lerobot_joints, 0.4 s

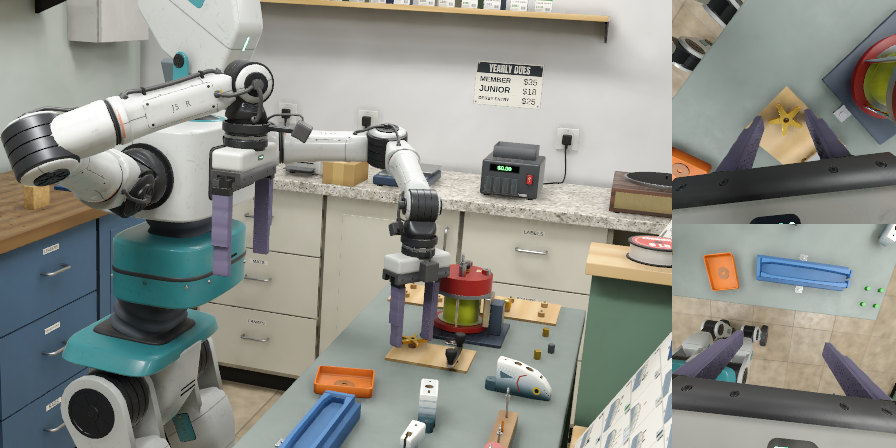R joints -23 109 54 118 120 -106 45, 320 -340 271, 0 0 -100, 0 -100 0, 128. L joints 94 23 -104 89 -86 78 29, 487 92 28, 0 0 -100, 58 82 0, 66. Torso joints 370. Base. Camera 877 -1585 654, -31 92 -23, 94 33 5
{"right_j1.pos": -23.0, "right_j2.pos": 109.0, "right_j3.pos": 54.2, "right_j4.pos": 118.3, "right_j5.pos": 120.5, "right_j6.pos": -106.2, "right_j7.pos": 45.1, "right_grip.pos": 100, "left_j1.pos": 93.9, "left_j2.pos": 23.5, "left_j3.pos": -103.9, "left_j4.pos": 88.7, "left_j5.pos": -86.1, "left_j6.pos": 77.9, "left_j7.pos": 29.0, "left_grip.pos": 52, "t1.pos": 369.8, "forward.pos": 0.0, "left.pos": 0.0, "turn_left.pos": 0.0}

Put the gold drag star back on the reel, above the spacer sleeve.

{"right_j1.pos": -23.0, "right_j2.pos": 109.0, "right_j3.pos": 54.2, "right_j4.pos": 118.3, "right_j5.pos": 120.5, "right_j6.pos": -106.2, "right_j7.pos": 45.1, "right_grip.pos": 100, "left_j1.pos": 93.9, "left_j2.pos": 23.4, "left_j3.pos": -103.8, "left_j4.pos": 88.6, "left_j5.pos": -86.0, "left_j6.pos": 78.0, "left_j7.pos": 29.0, "left_grip.pos": 35, "t1.pos": 369.9, "forward.pos": 0.0, "left.pos": 0.0, "turn_left.pos": 0.0}
